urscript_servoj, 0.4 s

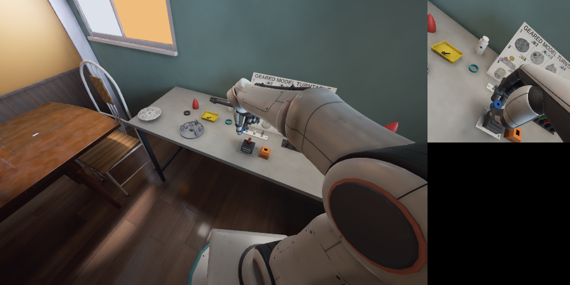R joints -15 -3 117 -46 47 45, 592 76 129, 1 0 -100, 93 -37 1, 15, tips 22 49 176, 34 85 178, 9 85 178, -14 58 80, -31 59 72. Torso joints 369. Camera 20 163 635, 68 6 -73, 8 -100 0
servoj([-0.2594, -0.0596, 2.0357, -0.8059, 0.8152, 0.7933])
rq_move(227)
set_thumb([0.022, 0.049, 0.176])
set_index([0.034, 0.085, 0.178])
set_middle([0.009, 0.085, 0.178])
set_ring([-0.014, 0.058, 0.080])
set_little([-0.031, 0.059, 0.072])
set_torso([0.369])

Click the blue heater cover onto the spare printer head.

servoj([-0.1564, -0.1347, 2.1363, -0.7479, 0.7295, 0.7146])
rq_move(254)
set_thumb([0.024, 0.070, 0.169])
set_index([0.032, 0.075, 0.174])
set_middle([0.008, 0.075, 0.173])
set_ring([-0.014, 0.061, 0.079])
set_little([-0.030, 0.059, 0.072])
